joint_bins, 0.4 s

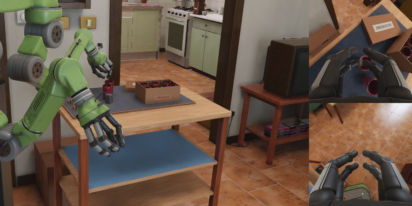R joints -3 -14 51 112 48 -143 155, 512 -208 143, 62 -10 -78, -20 -98 -2, 10, tips 18 -13 147, 18 13 146, -18 13 146, -18 -13 146. L joints 84 -46 93 78 45 -108 129, 176 633 115, 25 56 -79, 97 -15 20, 10, tips 18 13 147, 18 -13 147, -18 -13 147, -18 13 147. Torso joints 607. Base. Camera 824 -1128 618, -20 92 -33, 97 23 6

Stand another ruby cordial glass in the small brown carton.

128 128 128 128 128 128 128 20 128 128 128 128 128 128 128 128 128 128 128 128 128 127 119 131 123 139 121 19 128 128 128 128 128 128 128 128 128 128 128 128 128 128 128 128
